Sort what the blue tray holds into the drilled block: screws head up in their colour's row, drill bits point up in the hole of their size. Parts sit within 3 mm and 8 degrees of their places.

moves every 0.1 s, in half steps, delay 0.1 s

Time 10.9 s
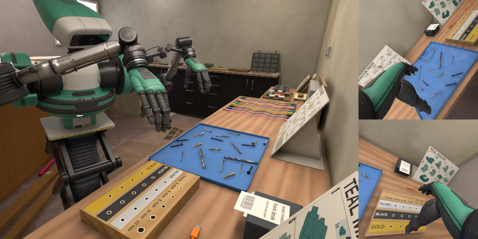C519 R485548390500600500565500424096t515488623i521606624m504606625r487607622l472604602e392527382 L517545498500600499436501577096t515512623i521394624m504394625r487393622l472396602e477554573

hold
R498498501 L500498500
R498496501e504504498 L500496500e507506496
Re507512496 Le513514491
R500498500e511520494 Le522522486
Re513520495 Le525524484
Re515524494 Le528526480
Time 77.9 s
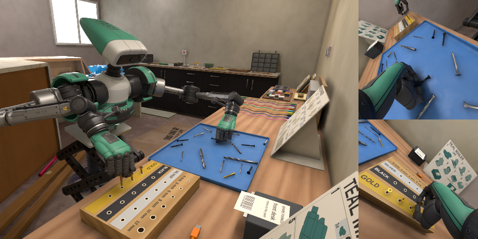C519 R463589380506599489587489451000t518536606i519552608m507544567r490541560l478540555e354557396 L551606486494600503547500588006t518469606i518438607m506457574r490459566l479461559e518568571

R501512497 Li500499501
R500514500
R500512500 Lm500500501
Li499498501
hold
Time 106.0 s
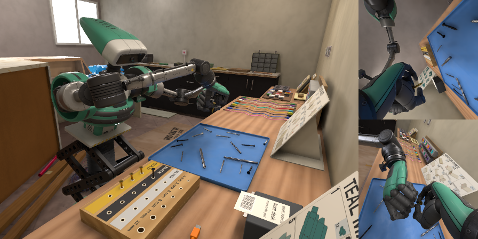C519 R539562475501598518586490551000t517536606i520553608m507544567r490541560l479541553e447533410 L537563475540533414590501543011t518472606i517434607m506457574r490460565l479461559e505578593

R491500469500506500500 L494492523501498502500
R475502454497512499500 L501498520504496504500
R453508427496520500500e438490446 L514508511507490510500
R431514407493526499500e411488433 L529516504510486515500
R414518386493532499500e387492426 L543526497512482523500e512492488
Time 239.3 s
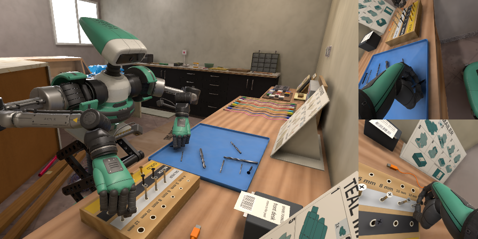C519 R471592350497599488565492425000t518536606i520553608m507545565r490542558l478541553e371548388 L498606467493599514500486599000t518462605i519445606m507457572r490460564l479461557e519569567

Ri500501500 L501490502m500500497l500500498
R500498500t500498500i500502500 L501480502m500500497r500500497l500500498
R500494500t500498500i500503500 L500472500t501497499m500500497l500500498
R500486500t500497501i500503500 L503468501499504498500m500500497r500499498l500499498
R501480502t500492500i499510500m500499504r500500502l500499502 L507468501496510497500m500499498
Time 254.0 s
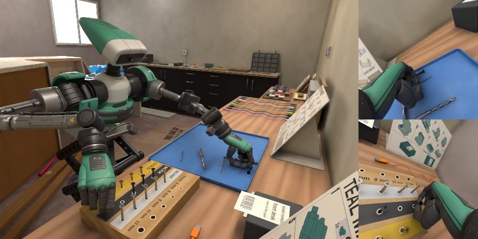C519 R461594355502599489543490410000t518536606i519553608m506544568r490542560l479541554e364553390 L560605427512598488407516534000t518463606i519446608m506457574r490460566l478461559e514570525

R500504500500500500500
Lt500501499i501502498
Ri501497498r499500499 Lt500499498i501505496m500500497r500500498l501500498
R502504499t500503500i501496498m500500499l500500499 Lr500500497
Rt500504499m500500498r500500498 Lt500497500m500500497l501499497
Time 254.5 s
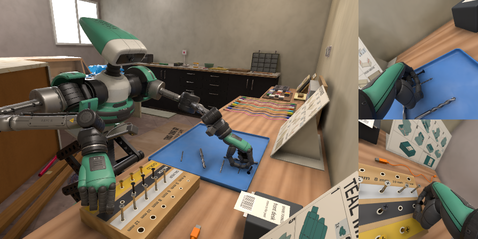C519 R461594355502599489543489410000t518536606i519552608m506544568r490542560l479541554e364553390 L560605427512598488407516534000t518463605i519448608m506456574r490460565l478461559e514570525

Rl500500498 Lt500497500i500504499m500500497r500500497
Rt500503499m500501498r500501498 Lm500500497r500500497l501500498
Rt500502500i500498499m500501500r499500500l500501500 L501502502i501504498m500500497l500500498
Rt501500500i500499500m500500501r500500501l500500501 L501498502m500500497r500500497l500500498
Rt500499500i500501500 L503490501
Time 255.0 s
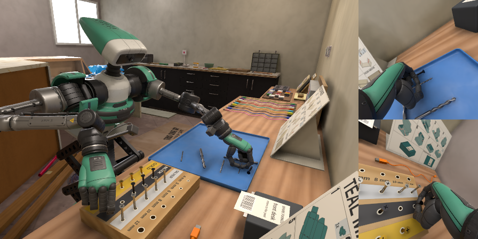C519 R461594355502599489543489410000t517536606i519552608m506545565r490542558l478541553e364553390 L560605427512598488407516534000t518463606i519449608m506456569r490460561l479460555e514570525

R500502500t500498500i500502500 L503480501m500500497r500499498l500499498
R500496500t500497501i500503500 L501472502498502501500
R498488501t500496500i500503500 L497470504497502504500
R501480502t500492500i499511500m500499503r500500502l500500502 L497470508496502509500m500499499r500499499e509484513
R502476504t500494500m500499505r500499505 L494470514492504515500
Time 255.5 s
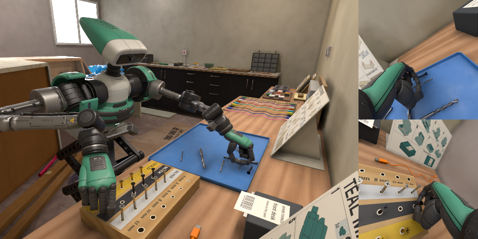C519 R461594355502599489543490410002t517533606i519556608m506544566r490542559l478541554e364553390 L561601427511599487407515535000t518463606i520449608m506456565r490459558l478459553e515568526

R507472514500498500500t500497500i498508500m500500506 L492474524489508523500
R517472530i499503500r500498503l500500502 L489478532485512532500
R532470556502496499500t500501500m500500503r500500502 L487478538480512537500
R547468582503496496500r500500502 L486474540477512538500
R559464605503494496500l500500502 L486474543475514539500
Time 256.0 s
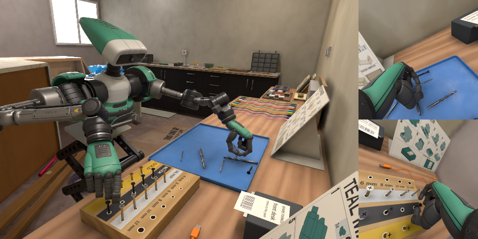C519 R464587360503599490544490411012t517527606i518566608m506544573r490540564l478541557e366550389 L557594433489597476409500540000t518463606i520449608m506455564r490459558l478459553e518568535

R568462618504492498500e572442484 L486472543473514540500
R571460625505492497500l501499502e586430489 L484474544472512538500
R572460627505492497500 L482474545471512537500
R572460627505492497500l501499501 L481474547469510536500
R573460629505492497500e607430514 L479472548468510534500
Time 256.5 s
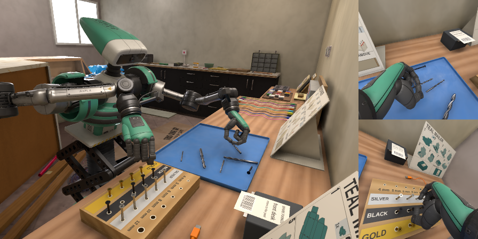C519 R481578389506600493549491413012t517528606i518566608m506543574r490541566l479540559e384536386 L552587443457580459417482553000t518463606i520449608m506455564r490459558l478459553e519574549

R575458628504494496500e611432525 L478472549464508531500
R572458627504492496500e608434538 L477470552463506529500
R572460627505492497500 L475472553461504529500
R574458626505492497500 L473468554459502525500
R572460627505492497500e604458566 L472468556459500520500
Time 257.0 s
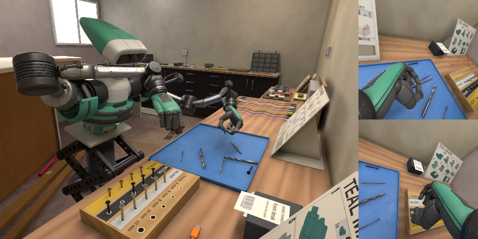C519 R499568421509600497554493416012t517528606i518566608m506543574r490540566l479539560e412520393 L546578455436550442426479564000t518463606i520449608m506455564r490459558l478459553e514583564

R572460627504492496500e597462574 L470466557460498518500
R571458625504492496500e589468581 L468464556460496513500
R567462621504492496500e584476583 L469466554462492510500e450530565
R559468605503494496500e568484578 L472472547469492504500
R548472583503494496500e551488566 L478474538477492503500
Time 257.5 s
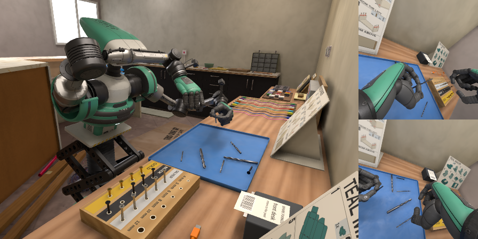C519 R517558453511599501559495419012t517528606i518566608m506543574r490540566l479539560e436511412 L538569468434519428426492566000t518463606i520449608m506455564r490459558l478459553e503593580

R532482556 L483484524485496501500
R517490530 L490490512491498500500
R506496513 L496496504t501497498i500503498r499499499
R502498504
hold
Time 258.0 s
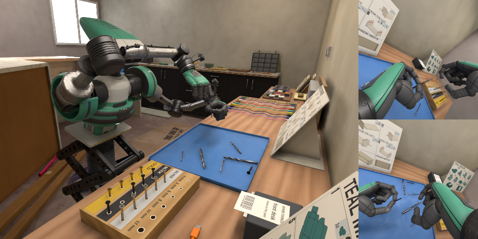C519 R525554466512599502561495421012t517528606i518566608m506543574r490540566l479539560e444510423 L535565474437509423423500564000t518463606i519449608m506455564r490458558l478459553e497596587

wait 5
R498498501
hold
hold
hold
R504502504501500497500
R510506511503500496500
